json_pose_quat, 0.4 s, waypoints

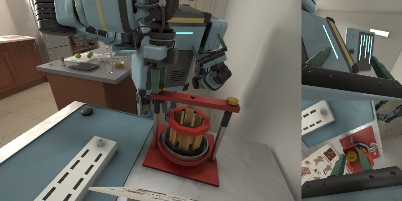R 427 -216 1151, 0 0 -100, -69 72 0, 37. L 193 113 1234, -18 -58 79, 57 59 56, 110. Base. Camera 803 -381 1337, -81 30 -50, 33 94 3
{"right": {"position": [0.427, -0.216, 1.151], "rotation": [0.001, 0.373, -0.928, 0.001], "gripper": 0.037}, "left": {"position": [0.193, 0.113, 1.234], "rotation": [0.892, 0.321, 0.015, -0.317], "gripper": 0.110}, "base": [0.000, 0.000, 0.000]}

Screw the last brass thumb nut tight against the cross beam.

{"right": {"position": [0.427, -0.216, 1.150], "rotation": [0.002, 0.290, -0.957, 0.001], "gripper": 0.017}}
